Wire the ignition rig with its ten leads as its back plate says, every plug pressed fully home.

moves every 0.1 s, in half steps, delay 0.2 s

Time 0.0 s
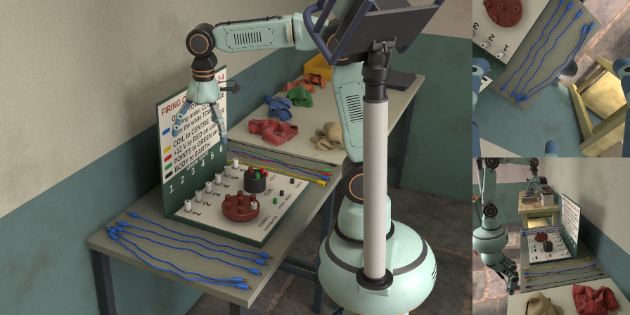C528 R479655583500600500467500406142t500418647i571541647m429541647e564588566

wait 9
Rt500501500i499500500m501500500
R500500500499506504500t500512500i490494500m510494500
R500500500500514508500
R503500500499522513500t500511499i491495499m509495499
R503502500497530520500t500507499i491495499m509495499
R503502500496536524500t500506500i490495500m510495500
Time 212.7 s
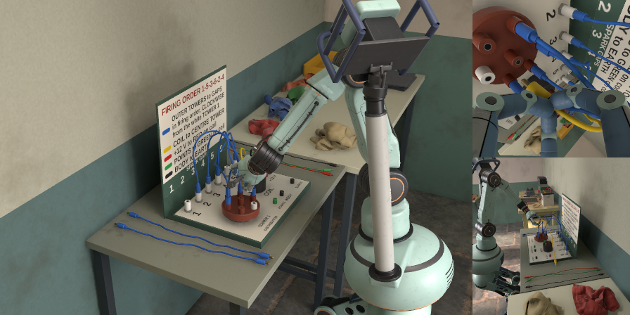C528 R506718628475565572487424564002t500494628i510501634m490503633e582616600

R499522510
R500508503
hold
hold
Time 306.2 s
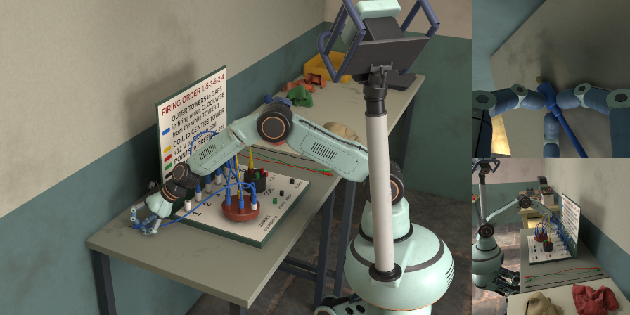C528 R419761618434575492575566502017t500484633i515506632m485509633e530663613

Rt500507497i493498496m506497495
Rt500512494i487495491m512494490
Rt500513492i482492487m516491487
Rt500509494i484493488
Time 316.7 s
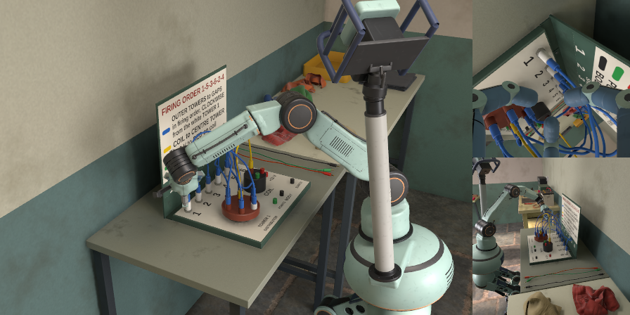C528 R460719611498571570495430571032t500476632i521512633m480512633e541643587

R587406517462504485500
R592416523460502486500
R602426532462502488500
R608448544466502489500
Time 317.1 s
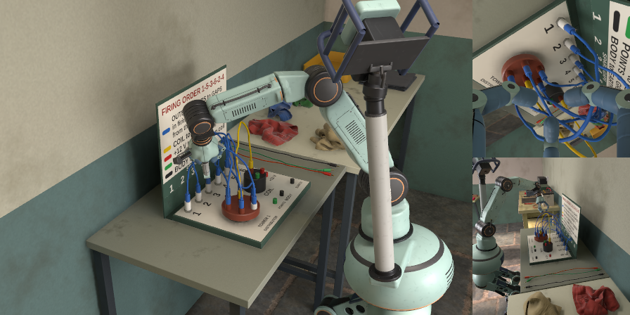C528 R480696612506588547490453588032t500476632i521512633m480512633e558627595

R614468552467502491500
R614492558469500492500
R614512563470500493500
R608530563474500495500
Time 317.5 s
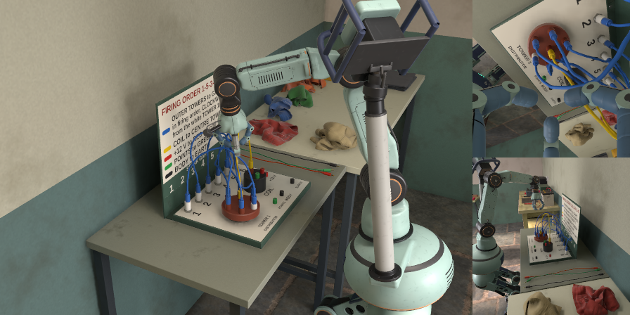C528 R501687619512596527488475596032t500476632i521512633m480512633e580616603

R606544566474500495500
R596554568477500498500
R590564571479500499500
R580570572482498502500
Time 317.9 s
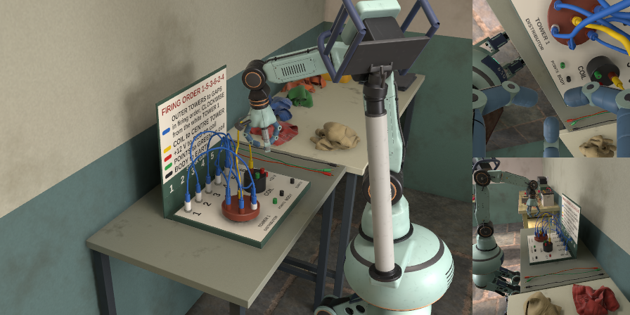C528 R524692632515599506487496599032t500476632i521512633m480512633e597612604

R571572580483498503500
R559574585486498503500
R551578591487498504500
R544578596490498507500
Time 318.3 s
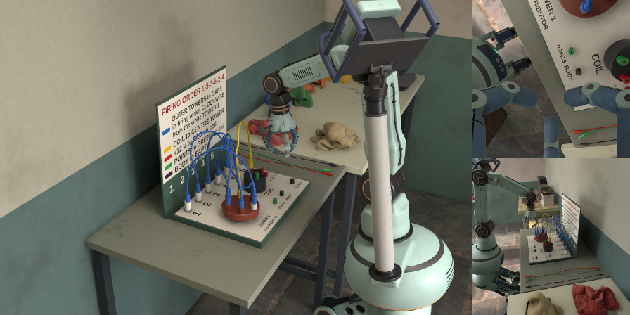C528 R544709649513599489486512598032t500476632i521512633m480512633e597612603

R538578596493498507500
R535576596494498509500
R530574593496498507500
R525566586499498504500
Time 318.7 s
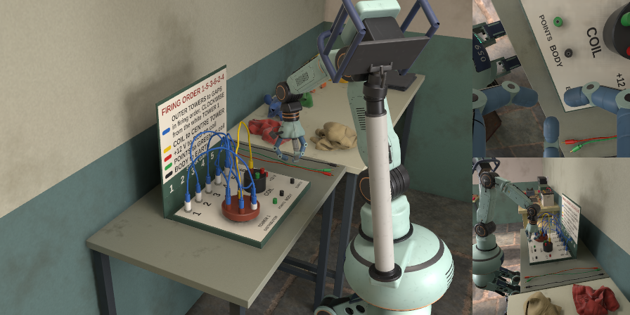C528 R553725669507598481484520597032t500476632i521512633m480512633e588616616

R521558579500498503500
R514546563
R508532547503500500500
R503518531
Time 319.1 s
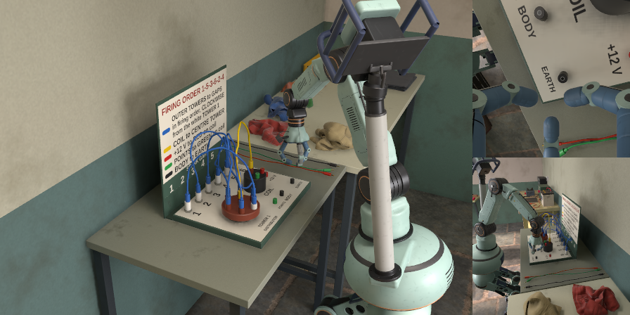C528 R558737685504598478482522596032t500476632i521512633m480512633e582624634

R500508514
hold
hold
hold
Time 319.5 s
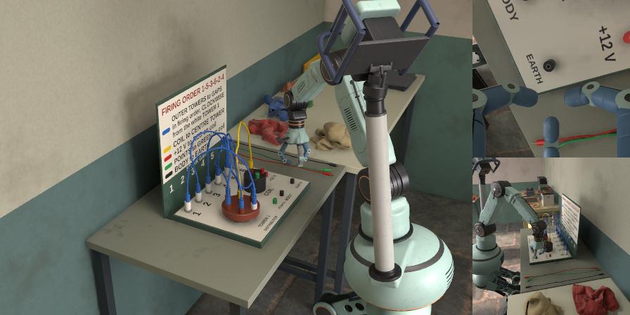C528 R559742692504598479482521596032t500476632i521512633m480512633e581628640

B498496500
B494490500
B489482500
B484476499
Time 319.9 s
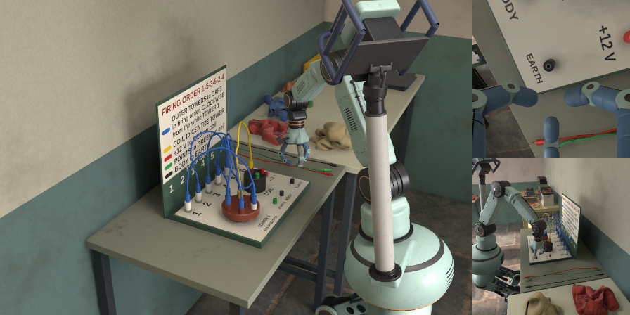C528 R559742692504598480482521596032t500476632i521512633m480512633e581628640

B481471499
B479468499
B479466499
B479466499
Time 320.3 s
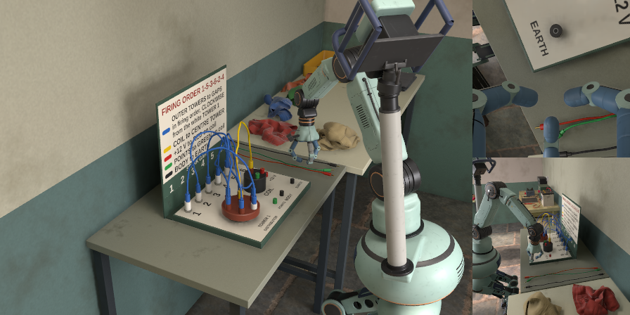C528 R571742699504598480482521596032t500476632i521512633m480512633e591628646

B480469500
B482472500
B486477499
B490484499
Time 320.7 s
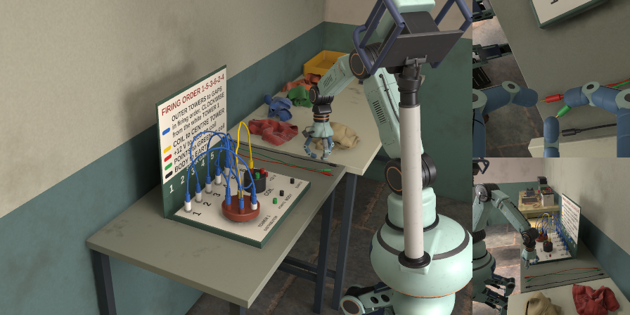C528 R586742707504598480482521596032t500476632i521512633m480512633e606628654

B494492500
hold
hold
hold
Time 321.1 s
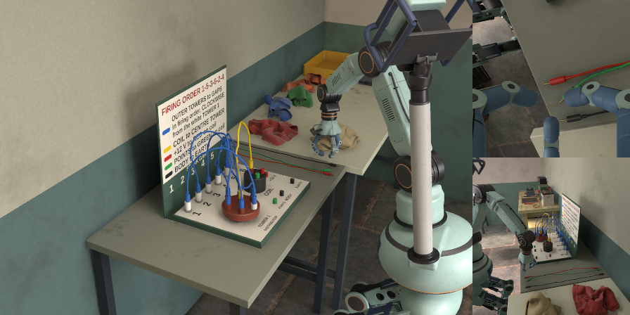C528 R593742711504598479482521596032t500476632i521512633m480512633e614628659

hold
hold
hold
hold
